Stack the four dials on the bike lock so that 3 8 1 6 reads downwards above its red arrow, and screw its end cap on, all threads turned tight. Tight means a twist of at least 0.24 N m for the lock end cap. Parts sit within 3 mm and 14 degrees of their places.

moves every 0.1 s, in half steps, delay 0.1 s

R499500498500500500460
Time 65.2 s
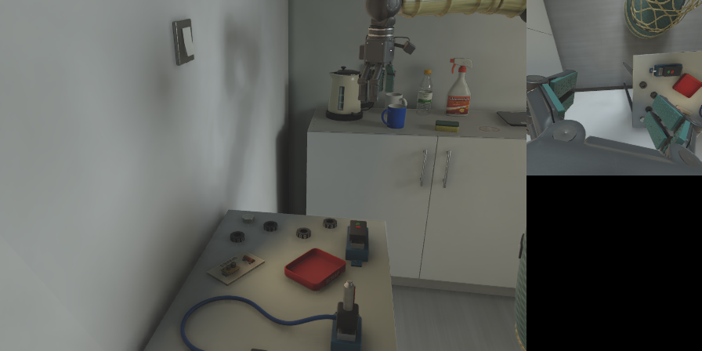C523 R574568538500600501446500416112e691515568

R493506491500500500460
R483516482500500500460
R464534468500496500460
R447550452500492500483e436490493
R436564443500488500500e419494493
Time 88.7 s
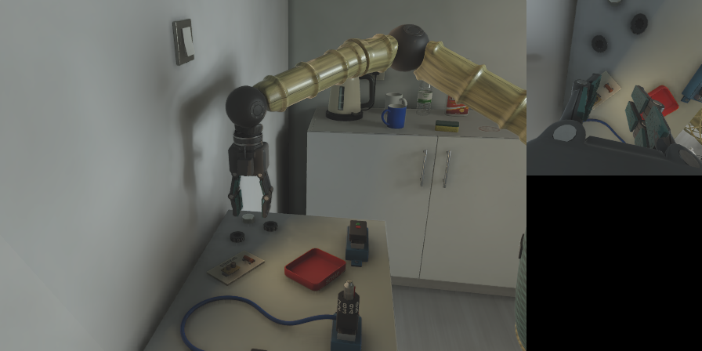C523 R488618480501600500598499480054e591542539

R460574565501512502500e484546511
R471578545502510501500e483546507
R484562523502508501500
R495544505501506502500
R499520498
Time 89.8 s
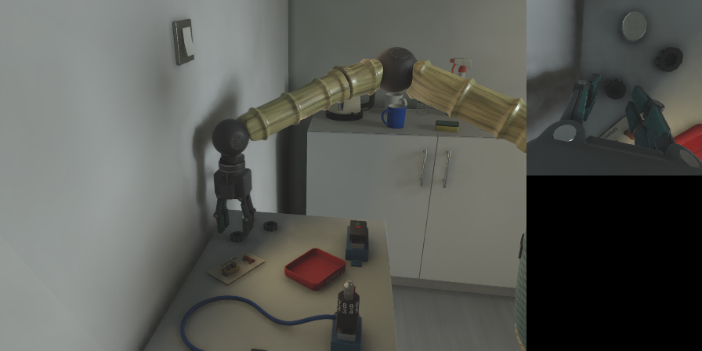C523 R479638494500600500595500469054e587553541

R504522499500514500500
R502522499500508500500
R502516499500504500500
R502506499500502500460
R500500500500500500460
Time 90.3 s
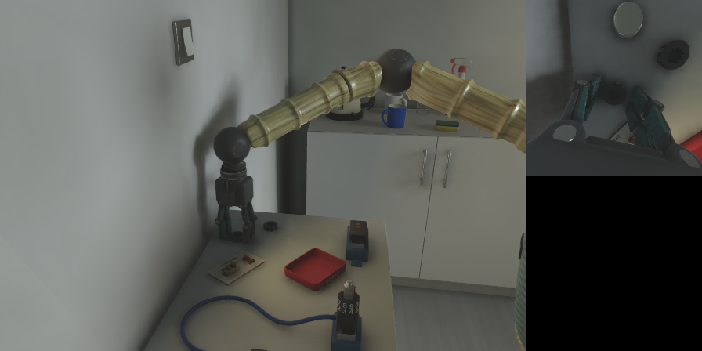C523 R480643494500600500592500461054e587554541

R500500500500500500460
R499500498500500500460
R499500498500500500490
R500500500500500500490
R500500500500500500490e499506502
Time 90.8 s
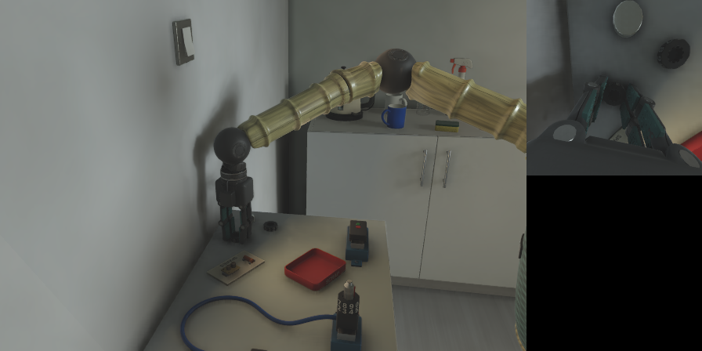C523 R480643494500600500592500461034e587554541

Re499506502
hold
hold
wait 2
R503480497
R510456493502498499500
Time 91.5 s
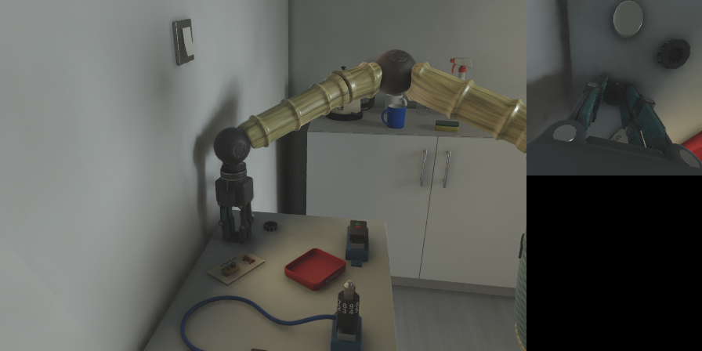C523 R480642494500600500592500461034e587553542

R522428475502488499500e516462500
R535412453500476500500e523454500
R547416431500460500500e522454496
R554424412499448498500e516460491
R559438400499442498500e509466487
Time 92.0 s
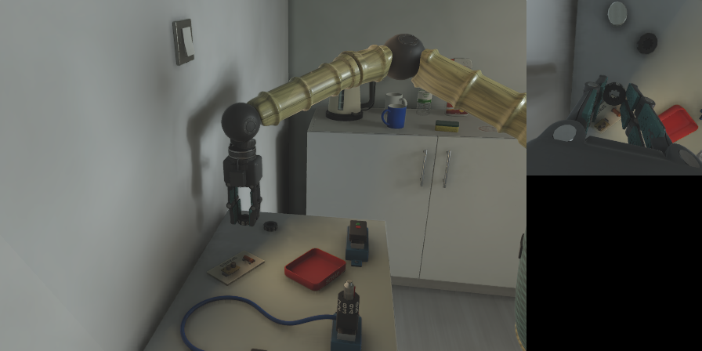C523 R489623482499600501599501484034e592541541

R560450394499440498500e502474485
R561458392499440498500e497480480
R562464387499440498500e491484475
R562472385498438499500e486488471
R562476385498440499500e480490466
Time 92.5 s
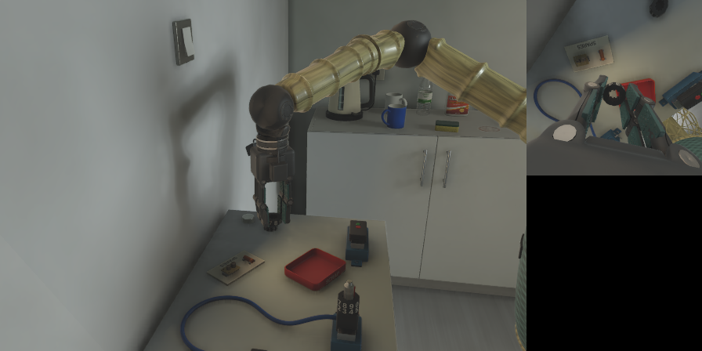C523 R508609449499600501589500545034e591535534

R563480385499440498500e475496461
R562486385499440498500e471498456
R561492383499438498500e468502451
R560496386498440499500e467504447
R557504393498444499500e465510448
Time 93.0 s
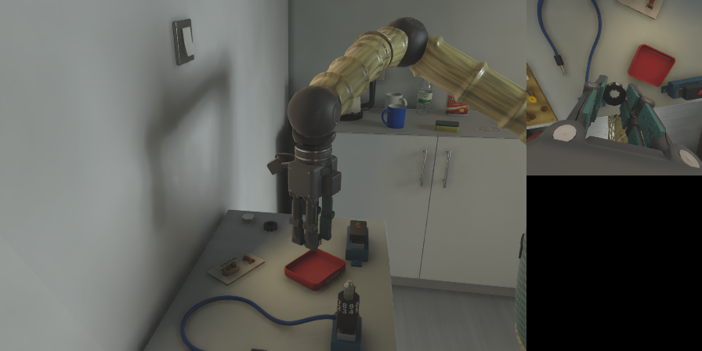C523 R525606417500600501550499587034e583534521

R549510407498450501500e466514451
R534518437500462500500e474516466
R519520464499476498500
R508512485498488499500
hold
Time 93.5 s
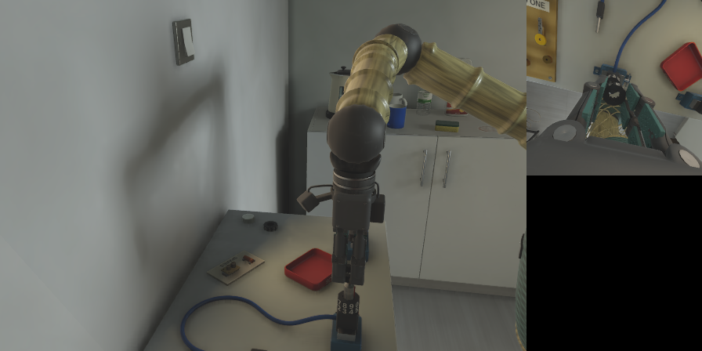C523 R533610402500600500521500598034e577537513

R500500500
hold
hold
hold
R502504499
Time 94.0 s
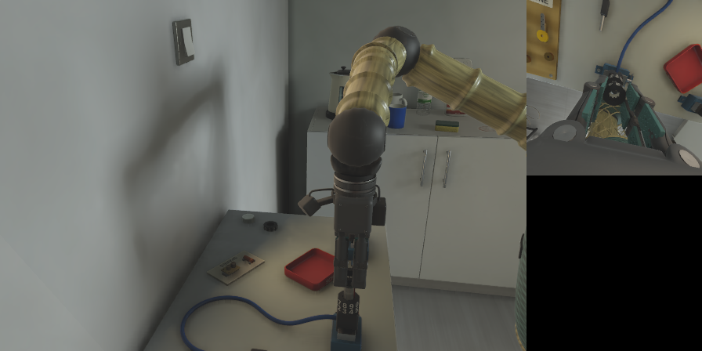C523 R533610402500600500521500598034e577537513

R502508499
R502512499
R502512499
R500514500
R501514502
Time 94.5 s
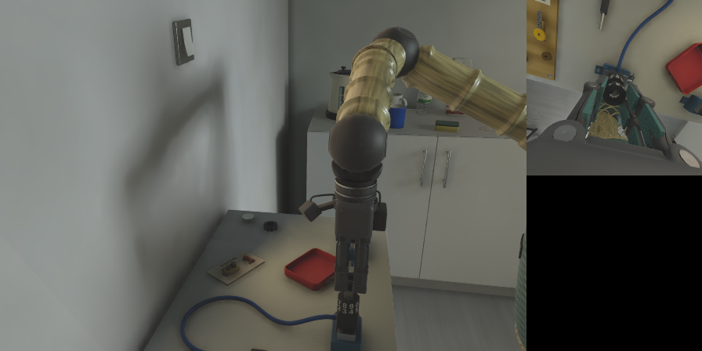C523 R533613402500600500521500598034e577538513

R501512502
R502510499
hold
R502502499
hold
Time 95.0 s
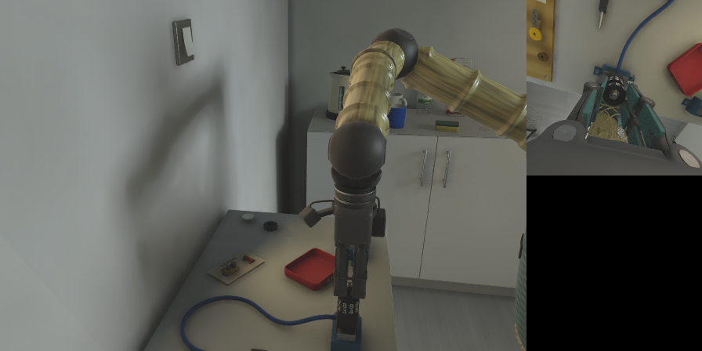C523 R533615402500600500521500598034e576539513

hold
R502510499
R502518499e494514500
R502520499e492516500
R500516500
R500508500
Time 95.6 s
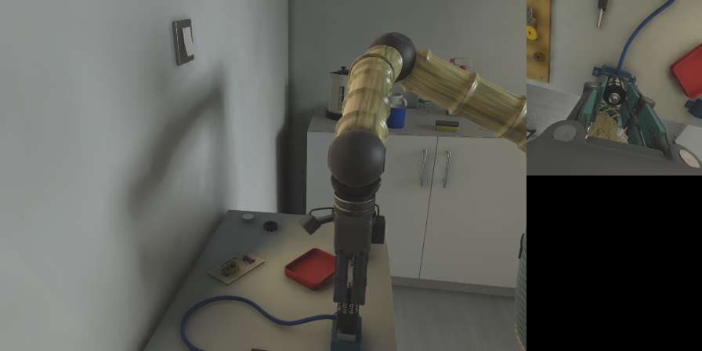C523 R533619402500600500521500598034e575541513

hold
hold
R500504500500500500520
hold
hold
hold
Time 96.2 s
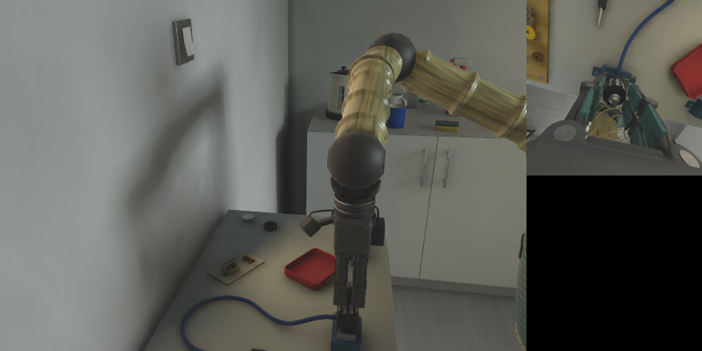C523 R533619402500600500521500598054e575541513

hold
hold
R499480504
R497460513500502500500
R488444541500512500500e528478532
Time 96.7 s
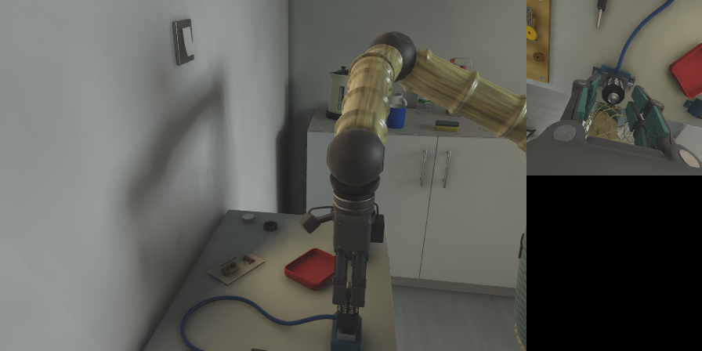C523 R533613404500600500523500597054e577539514

R479442572500522500500e537480552
R470454600500532500500e545482564
R467472611500538500500e548486570
R464486618500542500500e548494570
R464496618500544500500e547498566
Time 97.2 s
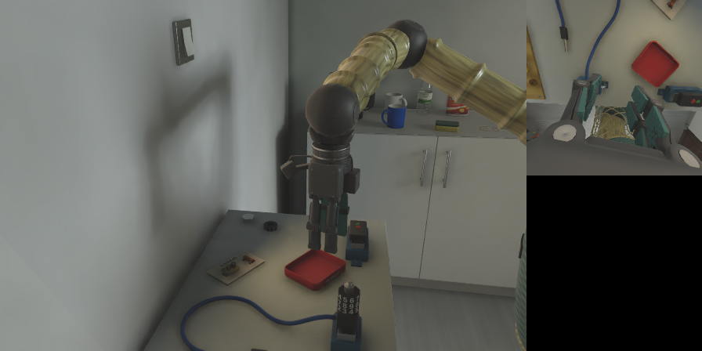C523 R525604430500600500550500586054e589535532

R464504618502544499500e543502559
R464508618502544499500e542506555
R464514618502542499500e539508551
R462520618502542501500e536512548
R464526616502544501500e533514543
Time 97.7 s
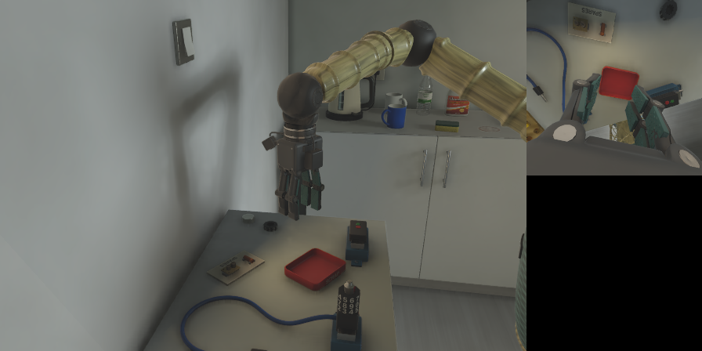C523 R515607463500600500581500558054e600537547

R465530613500542500500e530516539
R465538612500542500500e527520536
R466546609502544499500e519526532
R469556604502544501500
R470566595501542502500
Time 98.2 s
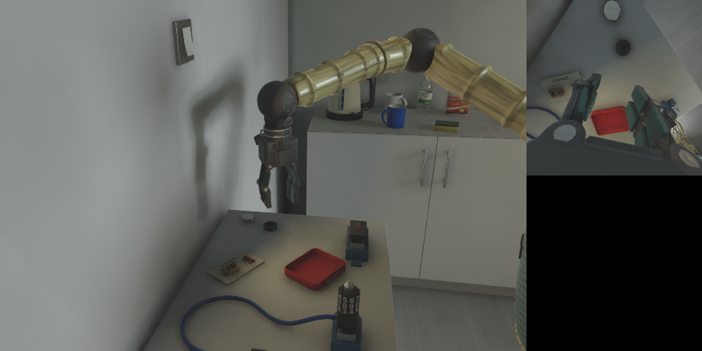C523 R504621497500600500599500516054e607544557

R477576573500540500500e501536518
R482578549502536499500e493536512
R492566523502526501500e494526508
R498542507502516501500
R500522500501508502500
